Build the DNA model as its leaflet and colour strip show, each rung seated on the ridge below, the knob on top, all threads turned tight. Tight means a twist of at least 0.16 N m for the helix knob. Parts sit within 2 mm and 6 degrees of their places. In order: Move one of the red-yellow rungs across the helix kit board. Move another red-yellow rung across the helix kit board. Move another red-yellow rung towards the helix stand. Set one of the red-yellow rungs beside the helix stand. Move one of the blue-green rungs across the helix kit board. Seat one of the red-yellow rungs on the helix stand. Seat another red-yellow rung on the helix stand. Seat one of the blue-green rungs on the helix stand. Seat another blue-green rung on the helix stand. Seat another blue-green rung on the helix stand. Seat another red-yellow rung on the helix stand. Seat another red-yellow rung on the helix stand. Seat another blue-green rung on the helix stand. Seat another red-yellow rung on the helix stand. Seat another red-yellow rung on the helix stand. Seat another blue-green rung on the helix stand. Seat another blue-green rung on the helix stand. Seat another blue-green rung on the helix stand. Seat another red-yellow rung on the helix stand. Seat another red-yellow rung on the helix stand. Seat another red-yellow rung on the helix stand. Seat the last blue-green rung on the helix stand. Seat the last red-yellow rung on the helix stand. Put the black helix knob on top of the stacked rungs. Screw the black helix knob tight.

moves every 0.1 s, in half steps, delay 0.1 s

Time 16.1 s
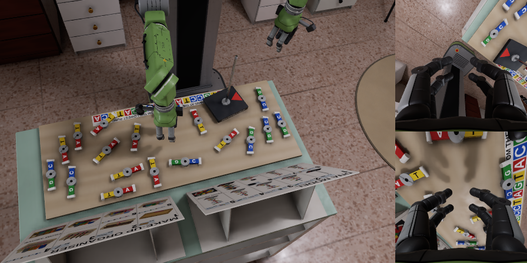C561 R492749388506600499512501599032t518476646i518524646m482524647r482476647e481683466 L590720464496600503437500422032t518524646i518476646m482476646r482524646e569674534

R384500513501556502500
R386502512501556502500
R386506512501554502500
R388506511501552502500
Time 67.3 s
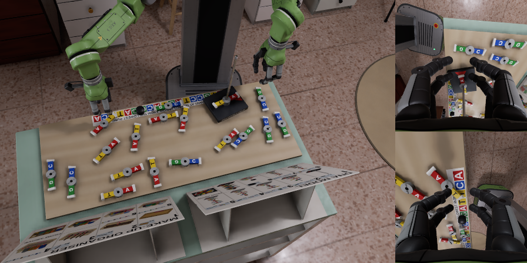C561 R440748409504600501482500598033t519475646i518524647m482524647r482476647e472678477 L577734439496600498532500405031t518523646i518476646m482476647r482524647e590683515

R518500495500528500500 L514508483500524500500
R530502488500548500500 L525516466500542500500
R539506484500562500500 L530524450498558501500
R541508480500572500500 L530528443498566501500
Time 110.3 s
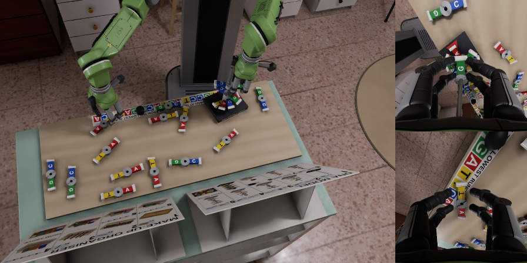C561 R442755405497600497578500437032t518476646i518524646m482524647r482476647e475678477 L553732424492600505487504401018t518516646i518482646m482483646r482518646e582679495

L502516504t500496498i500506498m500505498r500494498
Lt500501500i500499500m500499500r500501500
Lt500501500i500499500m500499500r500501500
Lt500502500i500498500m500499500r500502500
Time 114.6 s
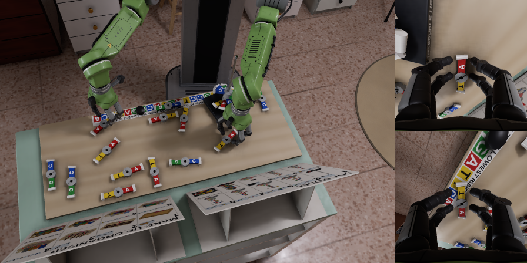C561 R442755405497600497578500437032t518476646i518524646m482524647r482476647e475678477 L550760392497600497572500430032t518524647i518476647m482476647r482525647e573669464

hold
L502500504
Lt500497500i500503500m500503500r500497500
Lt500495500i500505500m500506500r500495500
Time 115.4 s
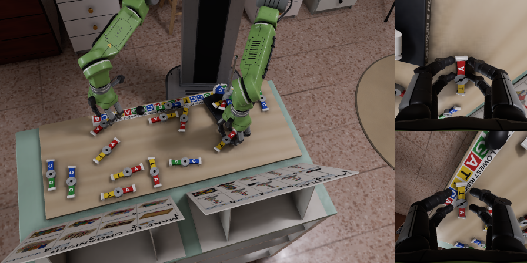C561 R442755405497600497578500437032t518476646i518524646m482524647r482476647e475678477 L550761392497600497572500430022t518519647i518480647m482481647r482520647e573668462

Lt500497498i500505498m500506497r500495498
Lt500492496i500513495m500514494r500487495
Lt500486494i500521491m500522490r500479491
Lt500485494i500521491r500478491
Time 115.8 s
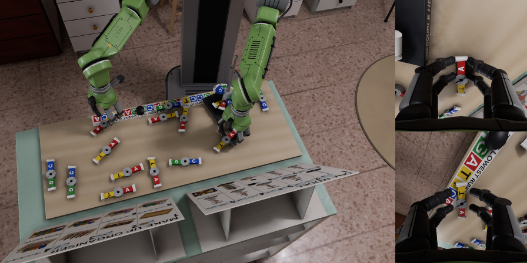C561 R442755405497600497578500437032t518476646i518524646m482524647r482476647e475678477 L550761392497600497572500430019t518517646i518482646m482483646r482518646e573668462

Lt500488496i500517494m500518493r500482493
Lt500491497i500514495m500515495r500486495
hold
Lm500515494
hold
L502496504
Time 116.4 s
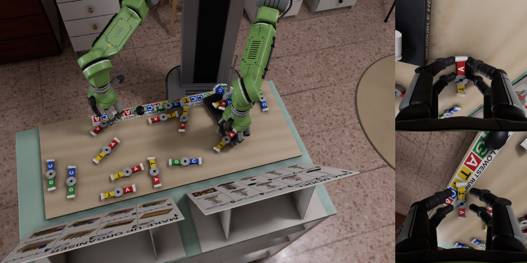C561 R442755405497600497578500437032t518476646i518524646m482524647r482476647e475678477 L550761392497600497572500430018t518517646i518482646m482483647r482518646e573668463

L501480502
L504458503
L505428504501502502500
L505406509501506502500t501489496i500516494m500517493r500484494
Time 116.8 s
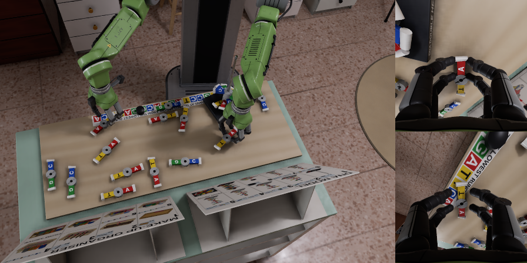C561 R442755405497600497578500437032t518476646i518524646m482524647r482476647e475678477 L550757392497600496572500430018t518517646i518482646m482483646r482518646e573670465

L504392512500510500500t501487495i500518493m500519492r500482493
L505390518500512500500t501486494i500520492m500521491r500480492
L502388520501514502500t500486494r500480491
L499388523503516501500
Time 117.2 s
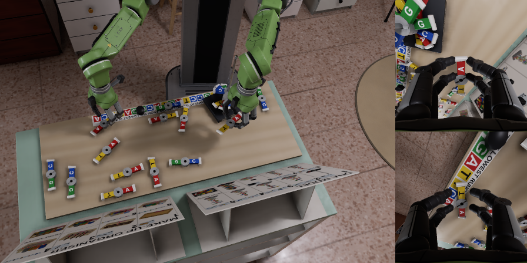C561 R442755405497600497578500437032t518476646i518524646m482524647r482476647e475678477 L551733394496600496566499425018t518516646i518482646m482484646r482517646e575672471

L497390529503516501500
L494392535503516501500
L492394541502518499500
L491394546502518499500
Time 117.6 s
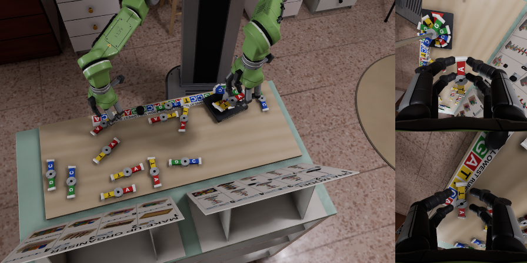C561 R442755405497600497578500437032t518476646i518524646m482524647r482476647e475678477 L549711400494600496557500418018t518516646i518482646m482483646r482517646e576668474

Re499502498 L492400552503518501500e499436523
L494406560503518501500
L503422576503514501500
L512444589
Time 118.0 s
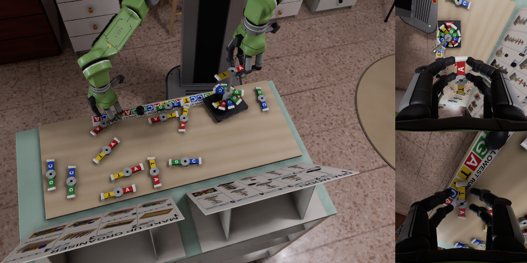C561 R442755405497600497578500437032t518476646i518524646m482524647r482476647e475678477 L548690411494600496547500412018t518516646i518482646m482483646r482517646e576657480

L523484585503498501500
L528522573503494501500
L523536547504494500500
L511530521
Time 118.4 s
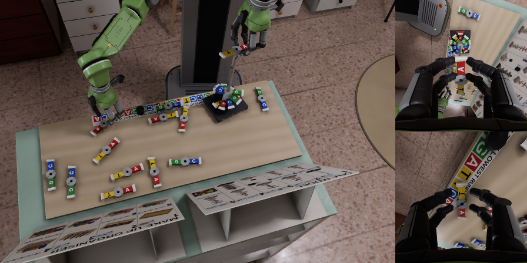C561 R442755405497600497578500437032t518476646i518524646m482524647r482476647e475679477 L551688426493600496547500412018t518516646i518482646m482483646r482517646e581656495

L505520504t500489495i500518493m500518492r500484494
L501510502t500491497i500514495m500515494r500487496
L501502502
Lr500487495
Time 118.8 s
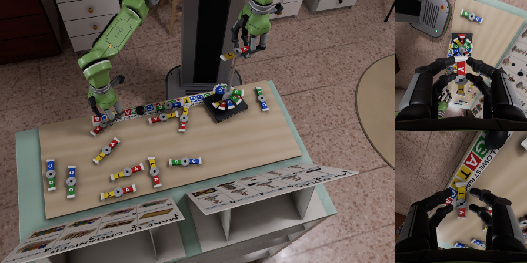C561 R442755405497600497578500437032t518476646i518524646m482524647r482476647e475678477 L552692429493600498549502413018t518517646i518482646m482483646r482517646e581659497

Lt501490496
hold
hold
L504502503501500502500
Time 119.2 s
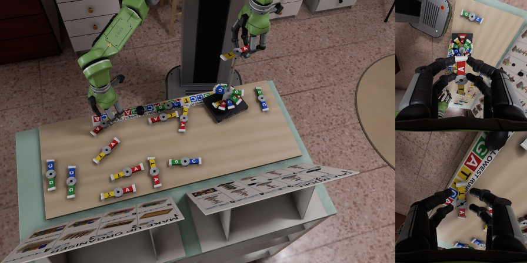C561 R442755405497600497578500437032t518476646i518524646m482524647r482476647e475679477 L552692429493600498549502413018t518517646i518482646m482483646r482518646e581659497

L504506503
L504510503
L504510503
hold
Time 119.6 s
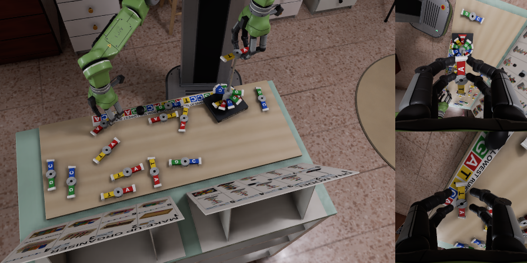C561 R442755405497600497578500437032t518476646i518524646m482524647r482476647e475679477 L552694429492600498548502413018t519517646i518482646m482483646r482518646e582660497

L502502504
hold
hold
L501504502
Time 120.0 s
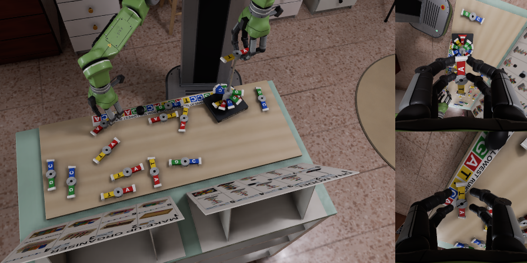C561 R442755405497600497578500437032t518476646i518524646m482524647r482476647e475679477 L553695429492600498549502413018t519517646i518482646m482483646r482518646e582661497

L504512503
L504524503
Re499502498 L504534503e502514504
L502552504
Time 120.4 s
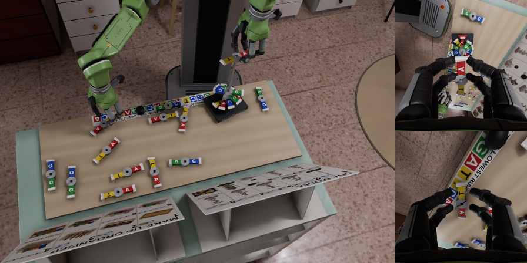C561 R442755405497600497578500437032t518476646i518524646m482524647r482476647e475679477 L553698429492600498548502413018t519517646i518482646m482483646r482518646e582663498

L502568504t500489496i500516494m500517493r500484494
L501578502499498503500t500487495i500519493m500519492r500482493
L504580503497498504500t500486494i500521492m500521491r500480492
R504506503 L504582503497500504500
